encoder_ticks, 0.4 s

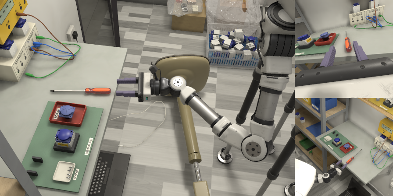R joints -69 43 120 124 44 -47 102, 741 -174 47, 95 -30 -3, -30 -95 0, 50. Torso joints 680. Base. Camera 883 662 1066, -18 -59 -79, -96 29 0
1260,2540,3408,3459,2548,1508,3205,50,680,0,0,2048

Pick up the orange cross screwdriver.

1262,2524,3419,3447,2578,1509,3193,50,680,0,0,2048
